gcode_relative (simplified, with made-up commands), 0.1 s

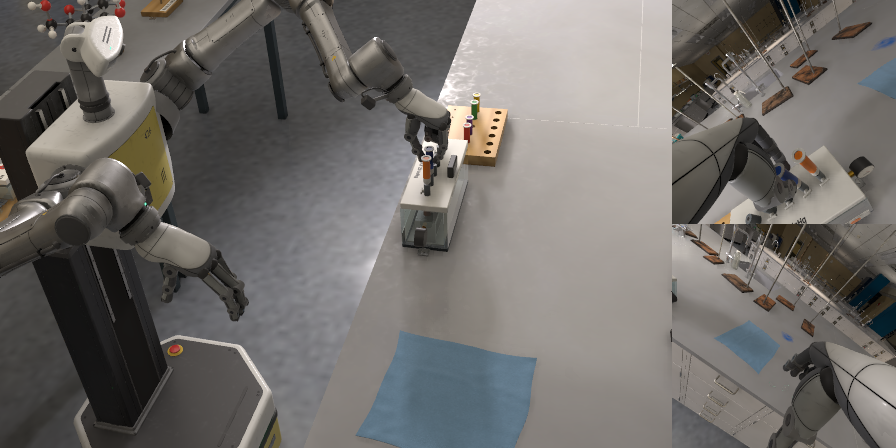R 521 -499 303, 0 0 -100, 100 0 0, 104, tips 9 -10 133, 25 112 135, 7 113 135, -11 113 131. L 750 103 191, 0 -1 -100, -100 0 0, 5, tips 16 -35 134, 18 -65 135, 7 -48 68, -11 -46 60. Base. Camera 1076 -1348 1184, -28 74 -61, 95 28 -9

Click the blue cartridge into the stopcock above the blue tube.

T2 G91 G1 X0.1 Y0.3 Z1.3 A0.0 B0.0 C0.0 S14.8
T2 M100 (thumb) -1.1 4.3 0.0
T2 M100 (index) -1.0 -4.9 -0.2
T2 M100 (middle) 0.0 0.0 2.6
T2 M100 (ring) 0.0 0.5 3.0
